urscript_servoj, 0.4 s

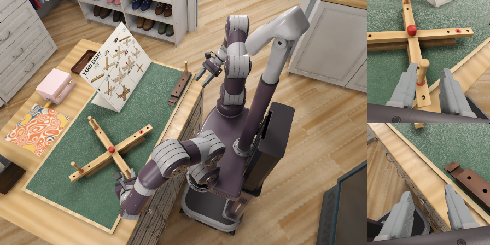R joints 69 5 48 104 -138 -70 -161, 257 -309 152, 40 70 -58, 87 -50 0, 46. L joints 56 -4 48 104 -121 -66 -146, 349 304 203, 55 -59 -59, -74 -67 -1, 34. Torso joints 771. Base. Camera -36 528 1214, 22 -46 -86, -92 -39 -3
servoj([1.2045, 0.0911, 0.8392, 1.8225, -2.4057, -1.2192, -2.8168]) # right
rq_move(130) # right
servoj([0.9754, -0.0743, 0.8291, 1.8162, -2.1137, -1.1605, -2.5438]) # left
rq_move(162) # left
set_torso([0.771])
set_base([0.000, 0.000, 0.0000])

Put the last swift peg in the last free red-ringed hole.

servoj([0.7235, -0.2509, 0.8288, 1.9790, -2.0277, -1.1082, -2.4887]) # left
set_base([0.000, 0.000, 0.0001])
